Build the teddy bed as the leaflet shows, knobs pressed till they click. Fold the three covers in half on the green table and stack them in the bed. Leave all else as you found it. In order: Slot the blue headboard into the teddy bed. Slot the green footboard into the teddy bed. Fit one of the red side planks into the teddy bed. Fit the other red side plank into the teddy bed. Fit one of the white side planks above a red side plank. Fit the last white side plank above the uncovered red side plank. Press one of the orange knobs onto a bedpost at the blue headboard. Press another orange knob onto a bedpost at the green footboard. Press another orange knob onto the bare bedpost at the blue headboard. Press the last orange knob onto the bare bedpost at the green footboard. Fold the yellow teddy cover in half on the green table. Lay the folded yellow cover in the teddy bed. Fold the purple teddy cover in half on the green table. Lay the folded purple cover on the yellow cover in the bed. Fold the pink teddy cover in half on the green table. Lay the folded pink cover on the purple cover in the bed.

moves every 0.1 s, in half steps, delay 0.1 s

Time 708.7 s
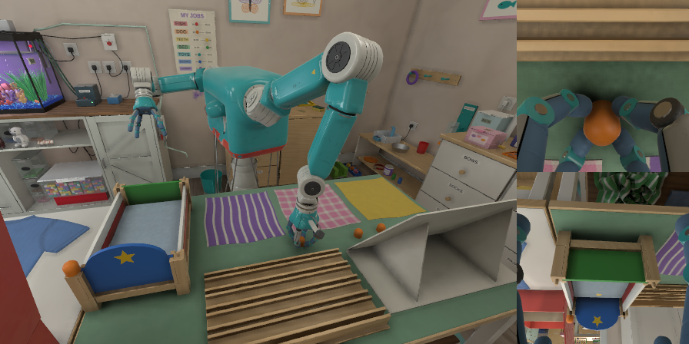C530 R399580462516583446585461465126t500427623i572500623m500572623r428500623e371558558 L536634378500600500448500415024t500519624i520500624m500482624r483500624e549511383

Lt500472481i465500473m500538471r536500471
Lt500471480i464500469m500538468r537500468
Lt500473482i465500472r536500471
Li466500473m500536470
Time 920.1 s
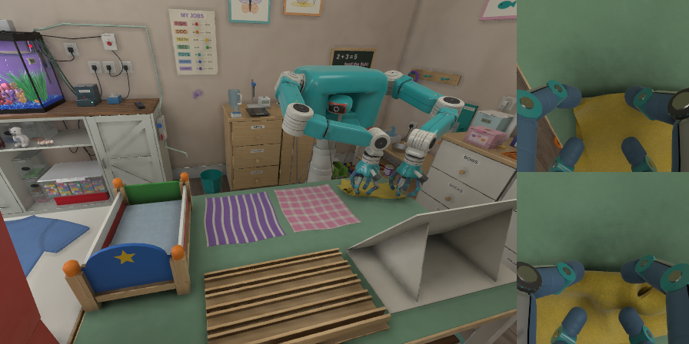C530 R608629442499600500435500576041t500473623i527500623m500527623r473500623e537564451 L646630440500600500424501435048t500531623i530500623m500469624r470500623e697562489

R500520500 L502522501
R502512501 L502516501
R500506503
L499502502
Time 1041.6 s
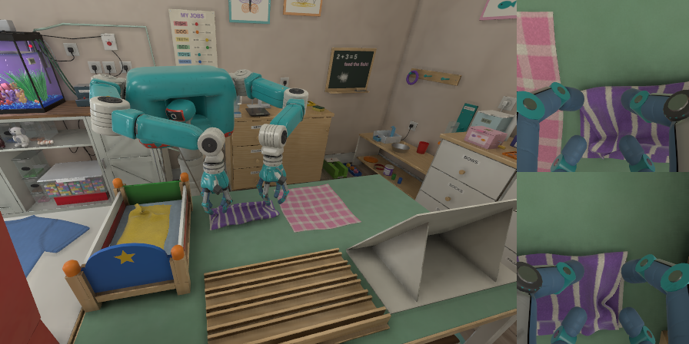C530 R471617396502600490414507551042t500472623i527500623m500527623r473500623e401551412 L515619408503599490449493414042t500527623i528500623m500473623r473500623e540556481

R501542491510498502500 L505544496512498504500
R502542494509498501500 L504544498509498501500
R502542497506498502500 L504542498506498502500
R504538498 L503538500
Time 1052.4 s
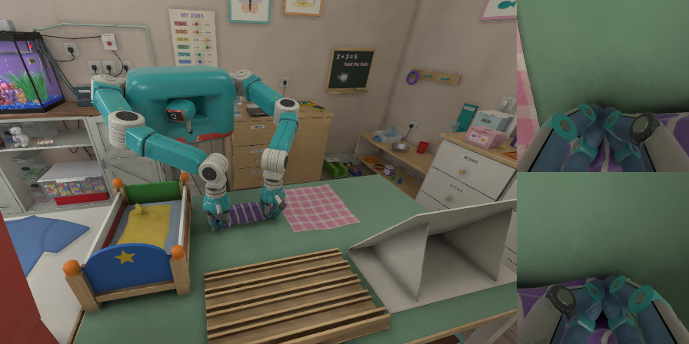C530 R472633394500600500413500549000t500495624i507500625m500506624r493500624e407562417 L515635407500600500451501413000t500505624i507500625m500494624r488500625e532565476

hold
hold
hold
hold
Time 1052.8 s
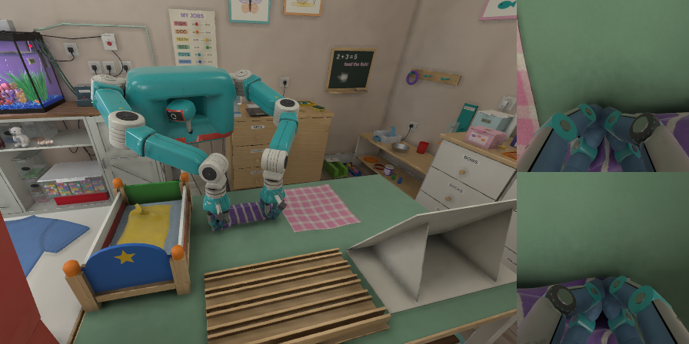C530 R472633394500600500413500549000t500495624i507500625m500506624r493500624e407562417 L515635407500600500451501413000t500505624i507500625m500494624r488500625e532565476

hold
hold
hold
hold
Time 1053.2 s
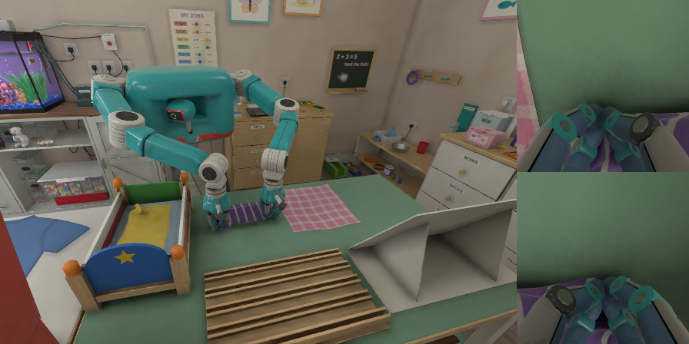C530 R472633394500600500413500549000t500495624i507500625m500506624r493500624e407562417 L515635407500600500451501413000t500505624i507500625m500494624r488500625e532565476

hold
hold
hold
hold
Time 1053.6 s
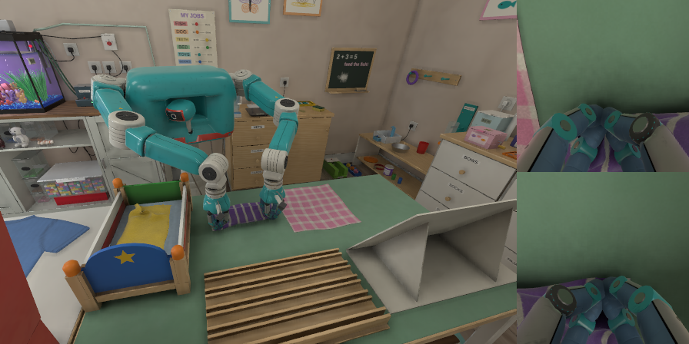C530 R472633394500600500413500549000t500495624i507500625m500506624r493500624e407562417 L515635407500600500451501413000t500505624i507500625m500494624r488500625e532565476

hold
hold
hold
hold
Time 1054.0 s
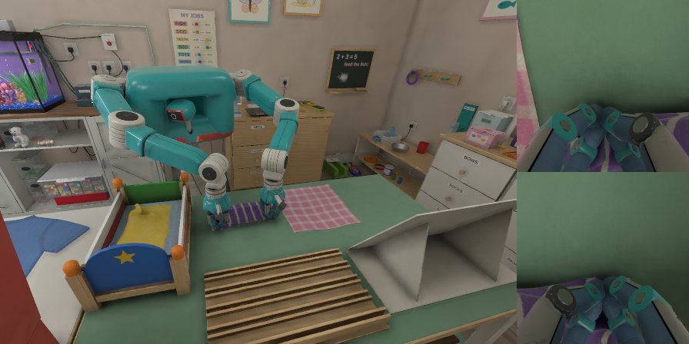C530 R472633394500600500413500549000t500495624i507500625m500506624r493500624e407562417 L515635407500600500451501413000t500505624i507500625m500494624r488500625e532565476

hold
hold
R504500498t500507495i488500492m500489493r511500493 L503500500t500492496i488500493m500510494r514500493
R504494498t500496498i500500496m500501497r499500497 L503494500t500503498i500500496m500498497r503500496
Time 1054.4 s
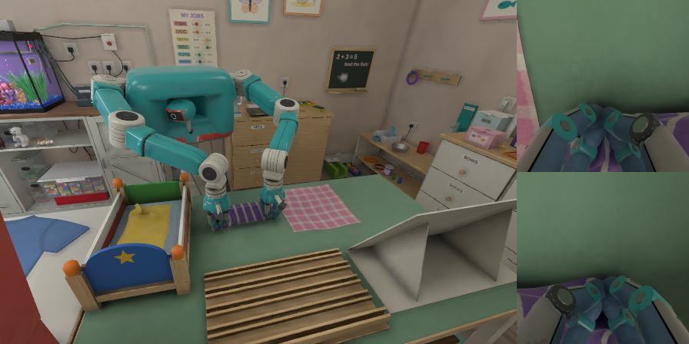C530 R472633394500600500413500549000t500495624i507500625m500506624r493500624e407562417 L515635407500600500451501413000t500505624i507500625m500494624r488500625e532565476

R503486500t500483499i515500498m500516499r485500499 L502486501t500517499i515500498m500483499r490500498
R503482502t500478500i521500499m500522499r480500500 L500482503t500521499i520500498m500478499r484500498
R502480504r482500501 L499480504t500521500m500478501r482500499
R502482501 L502482504t500511500m500487501r489500500
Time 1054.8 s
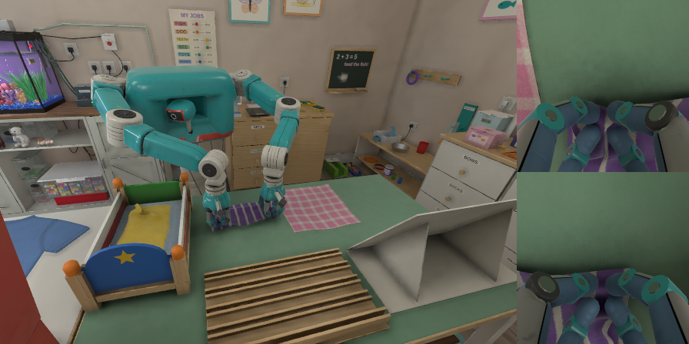C530 R472630395500600500413500549021t500481623i516500623m500516623r483500623e406560416 L515632407500600500451501413021t500518623i516500623m500484622r482500623e533564476

R502484501 L502484504t500504500
R503490502 L500490503m500499500r499500500
R503496500 L502496501
hold
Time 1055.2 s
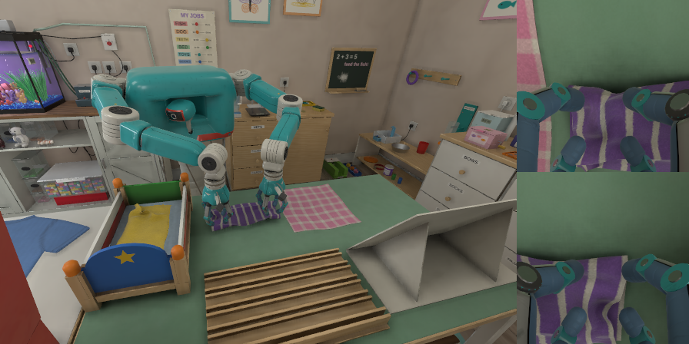C530 R471626396500600500413500549043t500472623i528500623m500528623r472500623e405558414 L515628408500600500451500413044t500529623i527500623m500472623r471500623e535561477

hold
hold
R506506499 L503506500
R506510499 L501510498
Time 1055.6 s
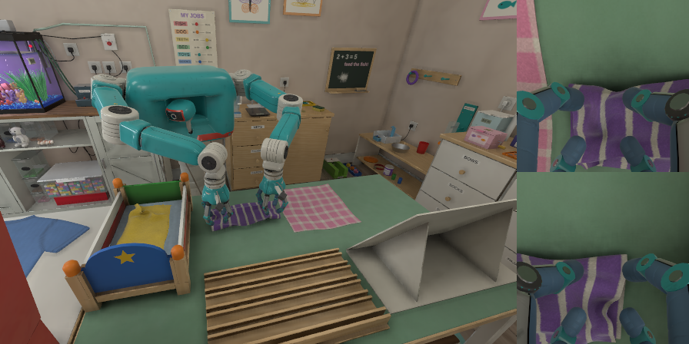C530 R471626396500600500413500549043t500472623i528500624m500528623r472500623e405558414 L515627408500600500451500413044t500529623i528500623m500472623r471500623e535561477

R506516502 L501516498
R506518502 L502518501
R509522501 L502522501
R509522501 L502524501
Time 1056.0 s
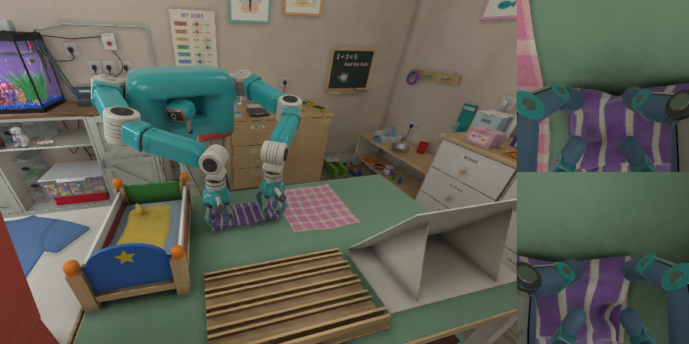C530 R472628396500600500413500549043t500472623i528500624m500528623r472500623e406559415 L515630408500600500451501413044t500529623i528500623m500472623r471500623e535562477

R509522501 L502522501
R507518500 L500518500
R506516502 L501514498
R504512501 L503512500
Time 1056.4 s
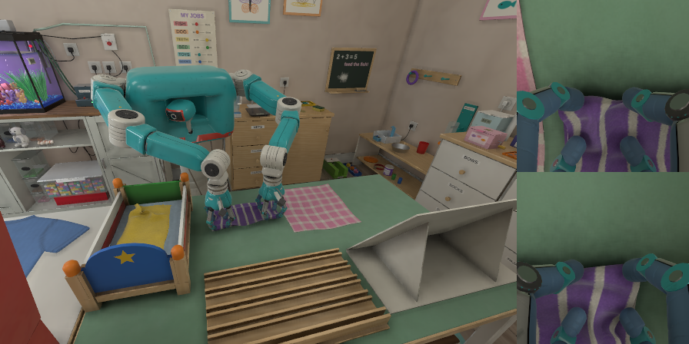C530 R473632397500600500413500549043t500472623i528500624m500528623r472500623e407561417 L515633409500600500451501413044t500529623i528500623m500472623r471500623e534564477

R504508498
hold
hold
hold
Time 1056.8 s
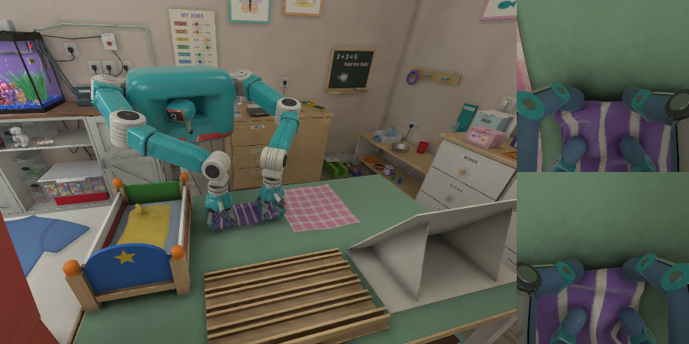C530 R473633397500600500413500549043t500472623i528500624m500528623r472500623e408562417 L515635409500600500451501413044t500529623i528500623m500472623r471500623e534565477

R504504498 L503504500
R504508498 L503508500
R503510500 L503510500
R503510500 L503510500
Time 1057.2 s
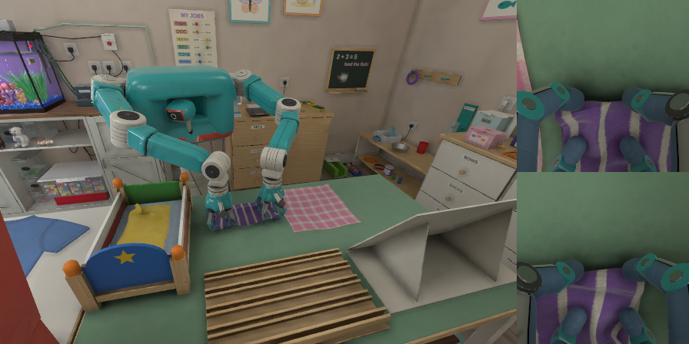C530 R473633397500600500413500549043t500472623i528500624m500528623r472500623e408562417 L515635409500600500451500413044t500529623i528500623m500472623r471500623e534565477

R504510498 L501510498
R504512498 L500512500
hold
L501512498
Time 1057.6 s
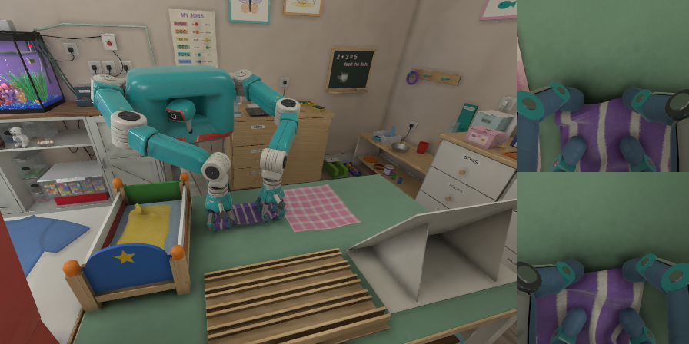C530 R473634397500600500413500549043t500472623i528500623m500528623r472500623e408563418 L515636409501600500451501413043t500529623i528500623m500472622r472500623e533566477

Rm500501501 Lm500499501r500500501
hold
Rr499500500
hold
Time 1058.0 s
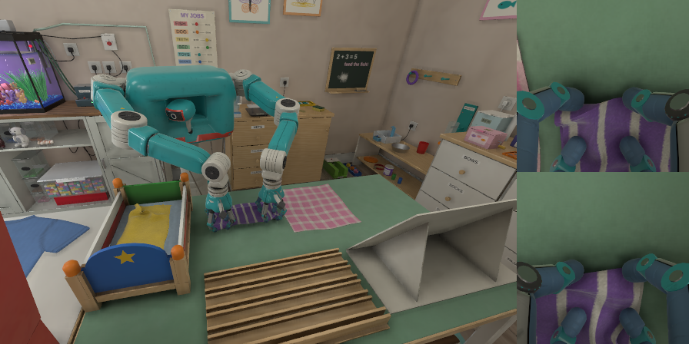C530 R473634397500600500413500549043t500472623i528500623m500528623r472500623e408563418 L515636409500600501451501413044t500529623i528500623m500472622r472500623e533566477

hold
R504510498500500503500
L503512500502502501500m500499502
Ri500500499m500502501 L503510500
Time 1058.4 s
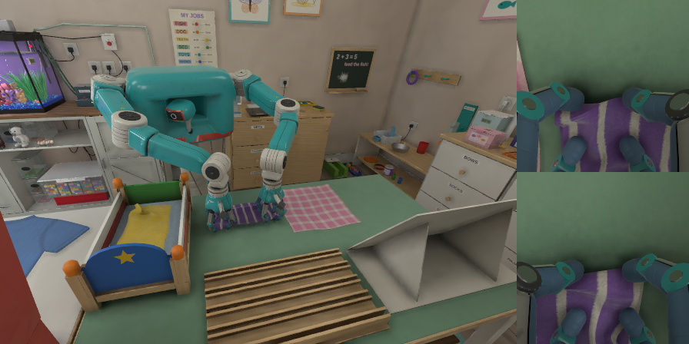C530 R473634397499600500413499549043t500472623i528500623m500528623r472500623e409563418 L515636409500600501451501413044t500529623i528500623m500472623r472500623e533566477

hold
Rt500506500i495500500m500496501r504500501 Lt500495500i496500500m500505500r505500500
R506510499i496500500m500496500r504500500 Lm500506500
Rt500506500m500495500r505500500 L501512498t500495500r506500500
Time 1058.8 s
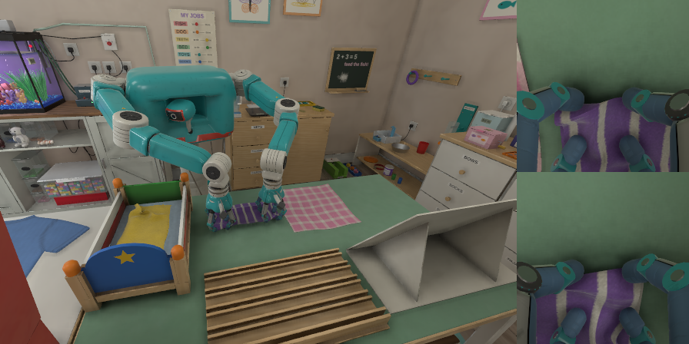C530 R473634397499600500413499549041t500473623i528500623m500527623r472500623e409563418 L515636409500600502450501413042t500528623i527500623m500473623r473500623e532566476

Rt500506500i496500500m500495500r505500500 L501510498t500495500i496500500m500505500r506500500
Rt500506500i496500500m500495500r505500500 L501510498t500495500i496500500m500505500r506500500
Rt500506499i496500500r505500500 Lt500495500i496500500m500505500r506500500
R503512495t500506499i496500500m500495500r506500500 L503512500t500494500i496500500m500505500r506500500
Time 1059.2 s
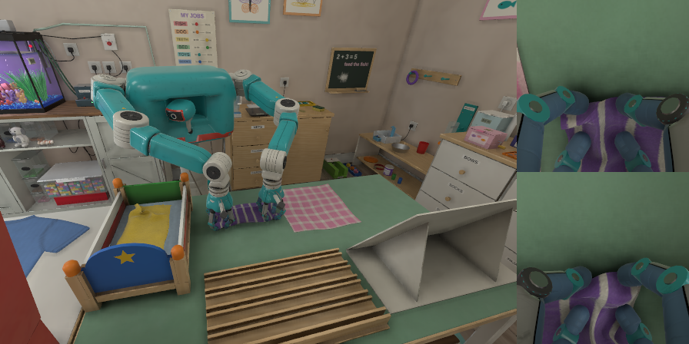C530 R473634397499600501413499549030t500480624i523500623m500523623r476500623e409563418 L514636409500600501450501413031t500522623i523500623m500478623r478500624e532566476

Rt500506499i496500500m500495500 L503512500t500494499i495500500m500505500r507500499
Rt500505500i496500500m500495500r501500499 Lt500494499i495500500m500505500r507500499
Rt500505500i495500500m500495500r501500499 Lt500493499i495500500m500506500r507500499
Rt500506500i495500500m500495500 Lt500498500i494500500m500506500r507500500
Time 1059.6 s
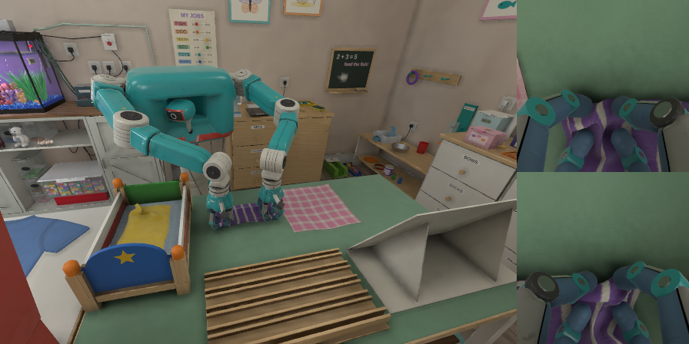C530 R474634397499600501413499549021t500485624i519500623m500519623r478500624e409563419 L514636409500600501450501413023t500518624i519500623m500482623r482500624e532566476

R502510497t500507499i495500500m500495500 Li494500500m500506500r506500500
Rt500507499i494500500m500495500 Lt500501499i493500499m500506499r506500499
Rt500507499i494500500m500495500 L504510501t500500499i493500499m500506499r507500499
Rt500506500i494500500m500495500 Li493500499m500506499r507500499
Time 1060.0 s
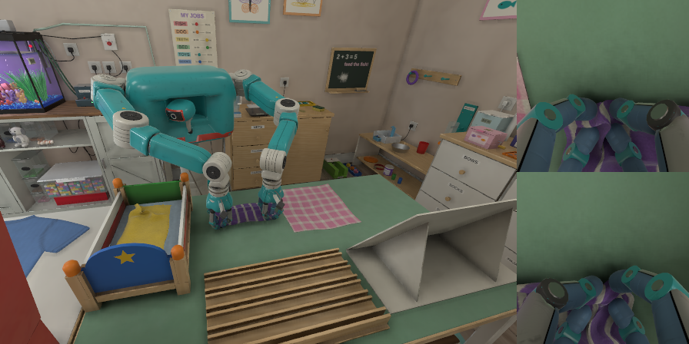C530 R473634397499600500413499549011t500491624i515500623m500515623r478500623e409563418 L514636409500600501450501413016t500517624i515500624m500487624r488500624e532566476

R504512498t500506499i494500499m500494499 Li493500500
Rt500506499i493500499m500499499 L506512499i493500499m500506500r501500499
R504512498t500504498i495500498m500496498r502500499 Li491500498m500502499
Rt500507496i490500495m500490495r508500497 Lt500496498i491500495m500507496r509500496
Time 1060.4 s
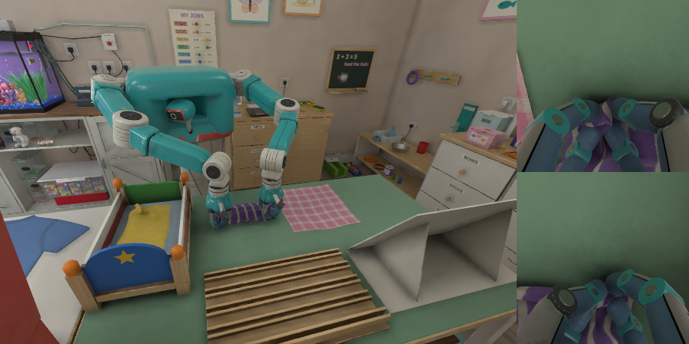C530 R473634397499600500413499549005t500496624i512500624m500513624r478500623e409563418 L514635409500600501450501413015t500517623i512500625m500489624r490500625e533566477

Rt500510494i485500492m500484493r513500495 L503512500t500492497i486500492m500511493r514500493
R504510498 Lt500491496i484500491m500514492r516500492
Rr507500497
Li486500492
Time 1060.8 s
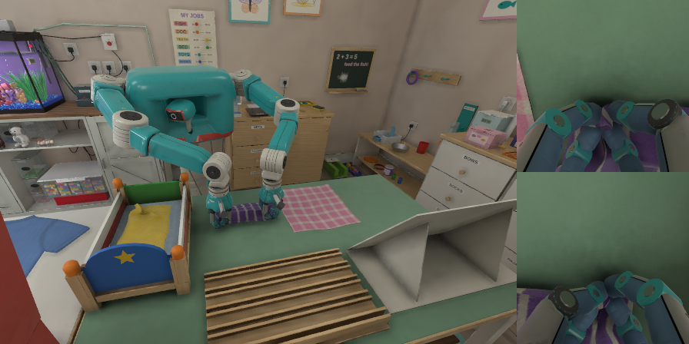C530 R473634397499600500413499549002t500497624i510500623m500512623r486500620e409563418 L514636408500600501450501413011t500514622i510500624m500490623r492500624e533566476

R506512499m500486493
L502512501
R506510499
R506510499
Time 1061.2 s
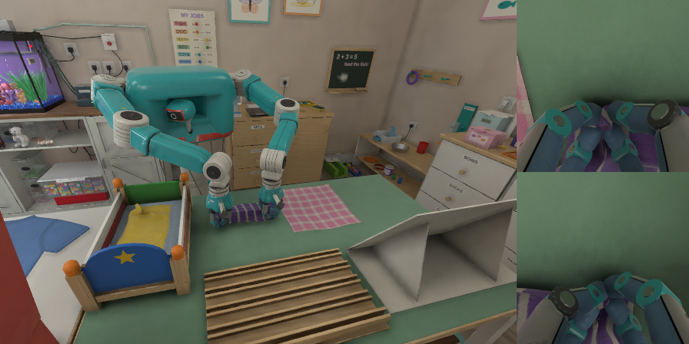C530 R473634397499600500413499549002t500497624i510500623m500512624r487500620e409563419 L514636409500600501450501413011t500514622i509500624m500490623r492500624e533566477

L500512500
R507512500
hold
L500512500
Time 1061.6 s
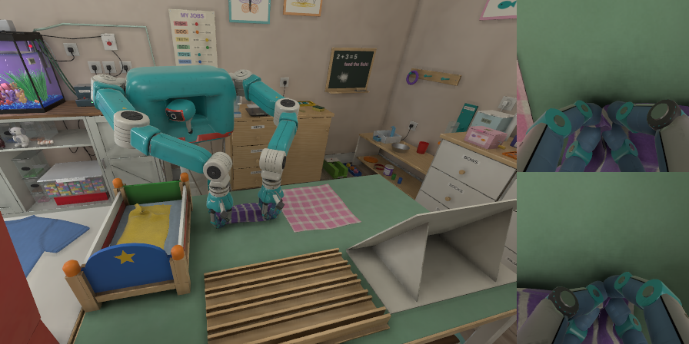C530 R474634397499600500413499549002t500497624i510500623m500512624r487500620e410563419 L514636408500600501450501413011t500514622i509500624m500490623r492500624e532566476

R506510499
R507510500
L497512500
R508510499
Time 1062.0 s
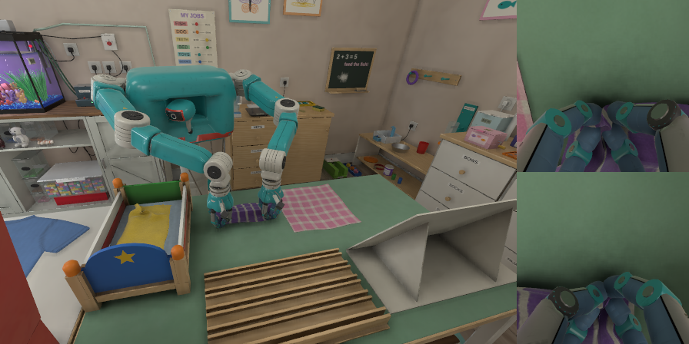C530 R474634397499600500413499549002t500497624i509500623m500512624r487500620e410563419 L514636408500600501450501413011t500514622i509500624m500490623r492500624e532566476

hold
R507512500
hold
hold
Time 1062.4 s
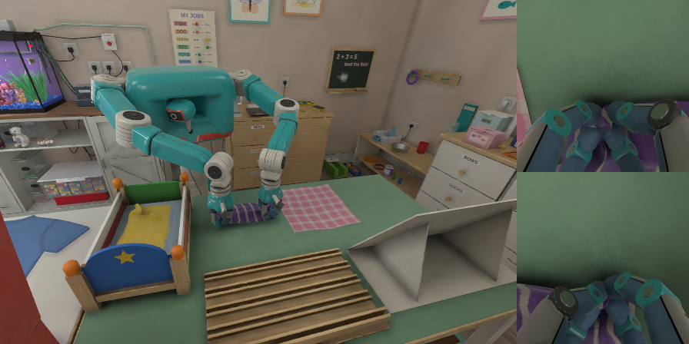C530 R474634397499600500413499549002t500497624i509500623m500512624r487500620e410563420 L514636408500600501450501413011t500514622i509500624m500490623r492500624e532566476

L500510500
hold
hold
hold
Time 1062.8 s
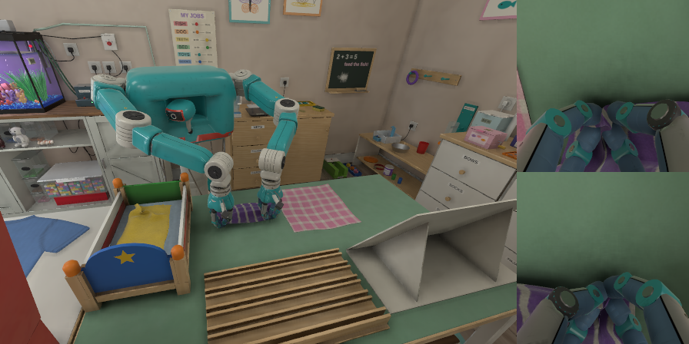C530 R474634397499600500413499549002t500497624i509500623m500512624r487500620e410563420 L513636408500600501450501413011t500514622i509500624m500490623r492500624e532566476

Rt500514491i481500488m500479488r511500495 Lt500489494i479500486m500520488r521500487
R506510499t500520485i473500479m500471479r519500488 Lt500483490i471500478m500528480r529500479
R506508499t500521485i472500479m500471479r519500488 L500508500t500482489i471500477m500529478r529500477
R504502501m500471479 L500502500m500529479
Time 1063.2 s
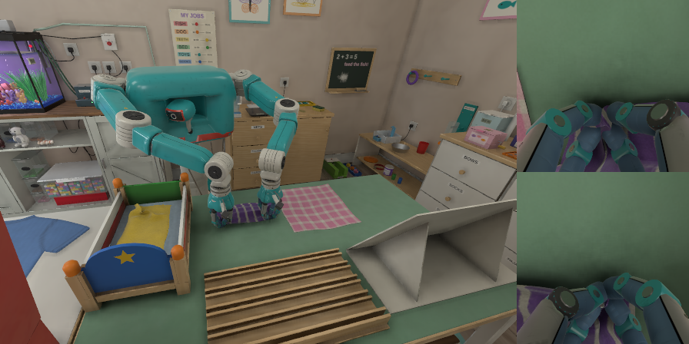C530 R474634397499600500413499549001t500497623i508500623m500511623r489500619e410563420 L513636408500600501450501413010t500513622i509500624m500490623r493500623e532566476

R504496501 L500496500r529500478
R504490498 L503490500i471500478
R504486498 L503486500
R504484498 L502484501
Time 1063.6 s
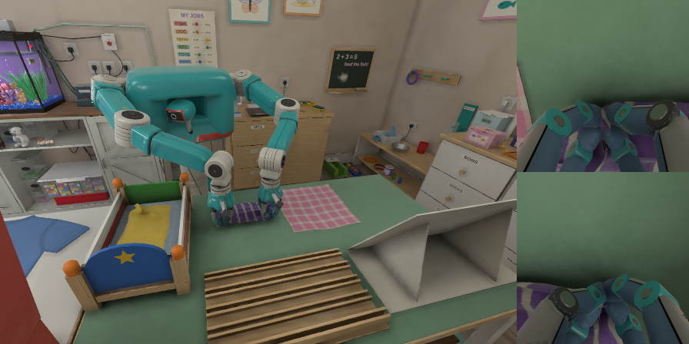C530 R475632397499600500413499549000t500497623i506500622m500511623r489500619e410562419 L513634408500600501450501413009t500513622i508500623m500491623r493500623e533565476

R504484498 L501482498
R504484498 L503482500
R504486498 L503486500
R504490498 L503490500
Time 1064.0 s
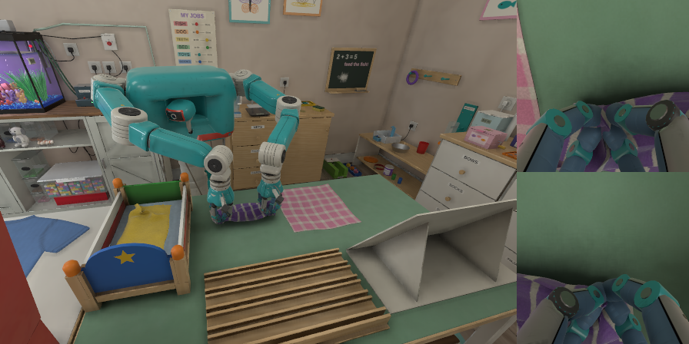C530 R475628397499600500413499549000t500497623i507500622m500511623r489500619e409559418 L513630409500600501450501413009t500513622i508500623m500491623r493500623e534562477

R504496498
hold
hold
hold
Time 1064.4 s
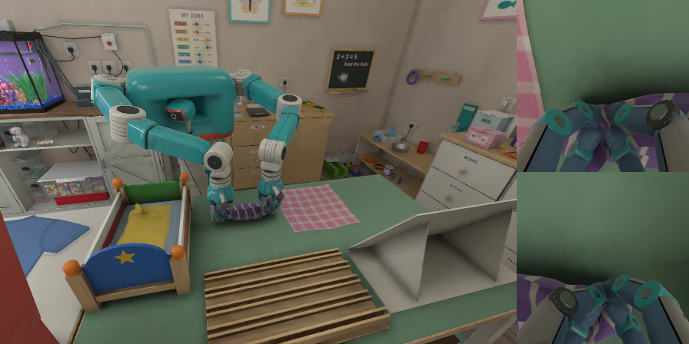C530 R474626397499600500413499549000t500497623i507500622m500511623r489500619e409558417 L513628408500600501450501413009t500513622i508500623m500491623r493500623e534561477

hold
hold
hold
R504496501 L502496501
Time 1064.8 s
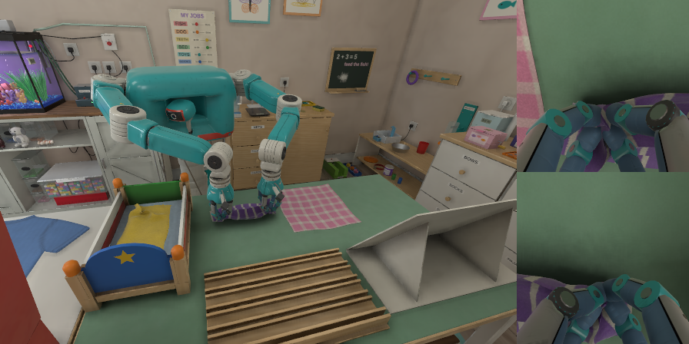C530 R474626397499600500413499549000t500497623i507500622m500511623r489500619e409558417 L513628408500600501450501413009t500513622i508500623m500491623r493500623e534561477

R503486502 L502486504
R502474504 L504474505
R503468507500502500500 L504466508
R501460508 L503458510500502500500
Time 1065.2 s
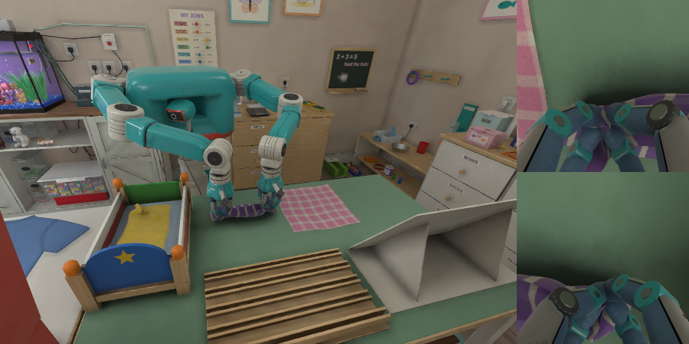C530 R474622398499600500413499549000t500497623i507500622m500511623r489500619e408556416 L513624409500600501450501413009t500513622i508500623m500491623r493500623e536560477

R500456510501502498500 L505456511
R500454510 L505454511
R500456510500502500500 L506454509500502500500
R502456511 L504456508
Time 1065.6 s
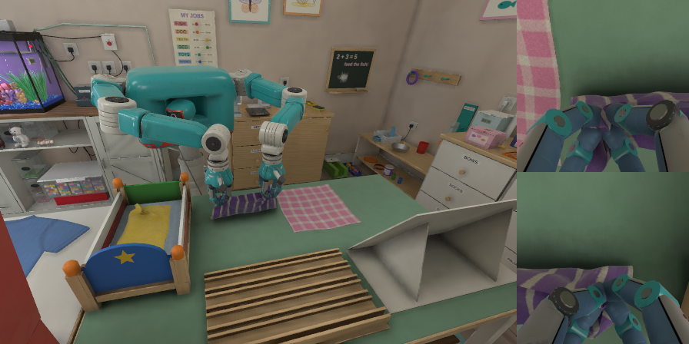C530 R474612400500600500414500550000t500497623i507500622m500511623r489500619e405550414 L514614411500600501450501414009t500513622i508500623m500491623r493500623e539554479

R504458512502504501500 L504458508499502502500
R504460512501508498500 L504462508500508500500
R504462512501512498500 L505462506500512497500
R504464512501518498500 L504462505500518497500
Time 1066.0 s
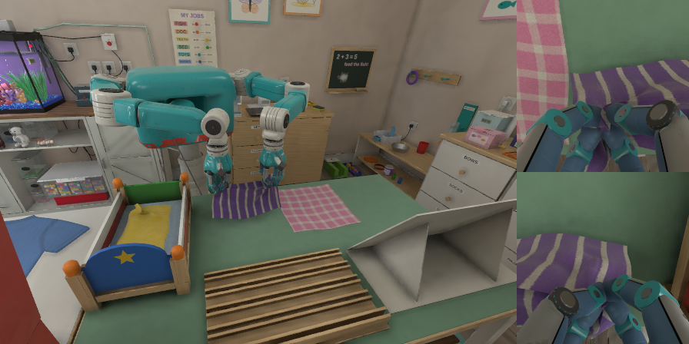C530 R474602404501600500415500553000t500497623i507500622m500511623r489500619e403544413 L514604413500600500447500415009t500513622i508500623m500491623r493500623e542549481

R505464513502522497500 L507464505502522497500
R507464515502522497500 L509466504502522497500
R507464517502522497500 L509464501502522497500
R509464519501524498500 L510466500502524497500
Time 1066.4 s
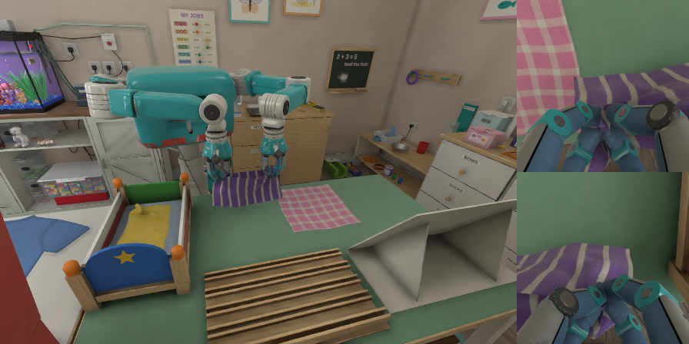C530 R474594407503600501424502565000t500497623i507500622m500511623r489500619e402539412 L515595414503600501435502424008t500512621i508500623m500491623r493500623e542544482

R509464519500524497500 L511466498501524496500
R511468520501522496500 L513466499501522496500
R514468522502522497500 L512466496502522497500
R515466523502522497500 L513468495502522497500
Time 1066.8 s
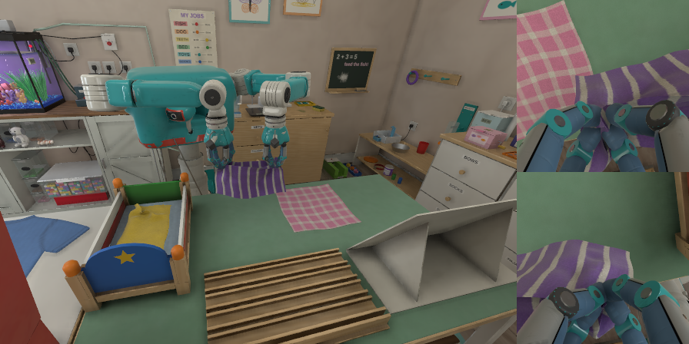C530 R475585411506600501437503578000t500498623i507500622m500511623r489500619e401534413 L517587414506600501423505437008t500512621i508500623m500491623r493500623e542539482

R516468526502522497500 L513468495501522498500
R516468526502524497500 L513470495502522497500
R519470525502524497500 L515472493501524496500t500484490
R523470526500522497500 L514472490501524496500
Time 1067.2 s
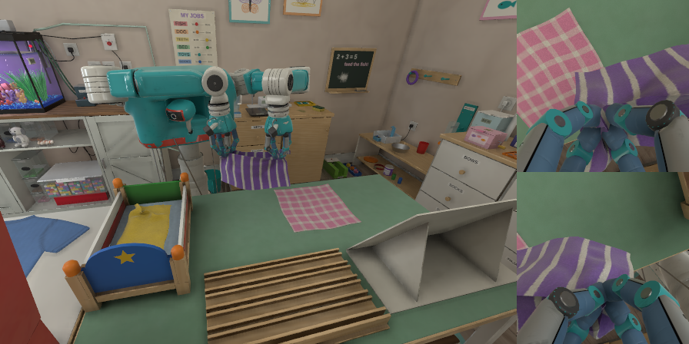C530 R478578417509600501452503588000t500497623i507500622m500511623r489500619e403530414 L519579414509600501413508451008t500512621i508500623m500491623r493500623e540535481

R525472527500522497500 L516472492502522497500
R525472530502522497500 L514472490502522497500
R526474528502522497500 L512474489501522496500
R531474529502524497500 L511474488501524496500
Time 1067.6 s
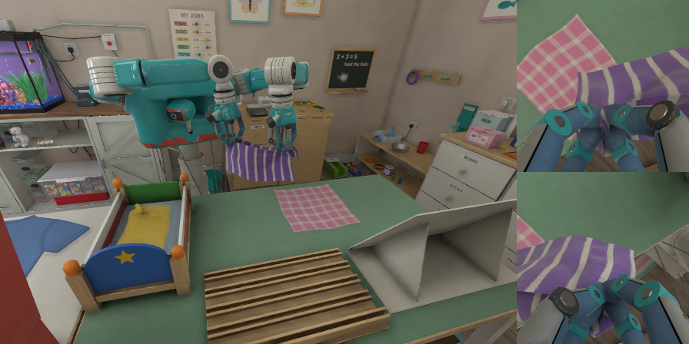C530 R482571424512599500467504594000t500497623i507500622m500511623r489500619e406525418 L522572412512599500406511467008t500512621i508500623m500491623r493500623e539531481

R532474530502524497500 L512478489501524498500
R534476529501522496500 L511478488501522498500
R536478528501522496500 L511478488501522496500
R536480525502520497500 L510482490501520496500
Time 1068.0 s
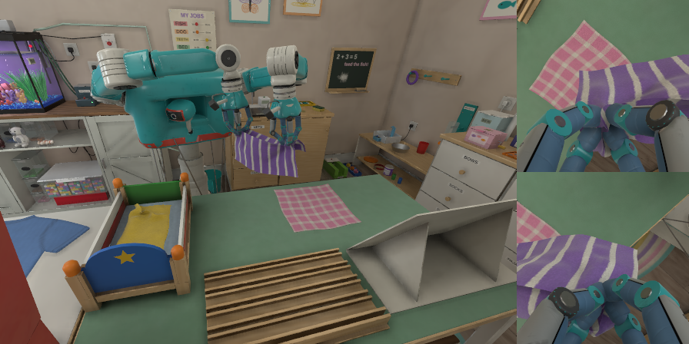C530 R488565431514599499485504599000t500498623i507500622m500511623r489500619e411521423 L524566409514599498402513484008t500512621i508500623m500491623r492500623e536528479

R534484521501518498500 L506486492501518496500
R527490517500514497500 L505490493501514498500
R520494509500508497500 L503494495500508500500
R512498504500504500500 L504500498500504500500
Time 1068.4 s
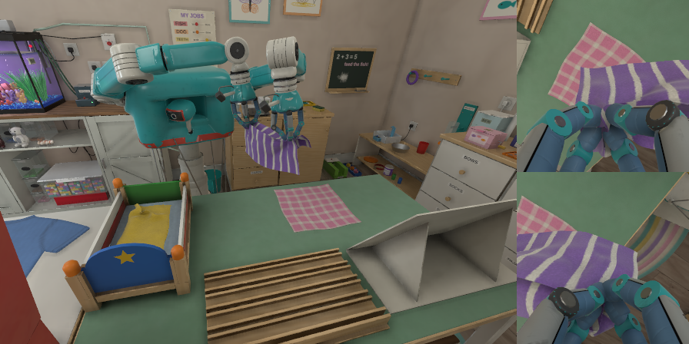C530 R494561436516599497498503600000t500498623i507500622m500511623r489500619e417519429 L525562407516599497401516497008t500512621i508500623m500491623r492500623e534526478

R507500500
R506502499 L503504500
hold
hold
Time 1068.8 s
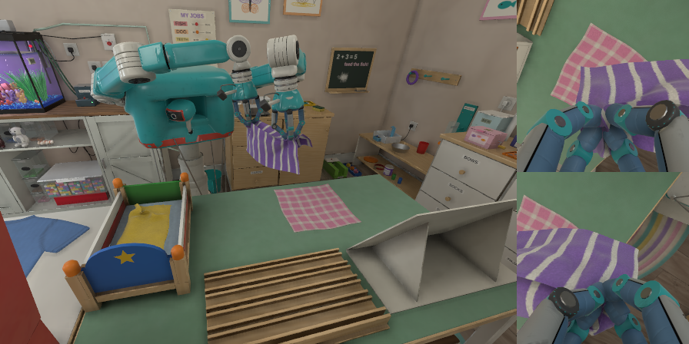C530 R495560436516599497500503600000t500498623i507500622m500511623r489500619e418519430 L525561407516599497401516499008t500512621i508500623m500491623r492500623e534526478

hold
hold
R507502497
hold
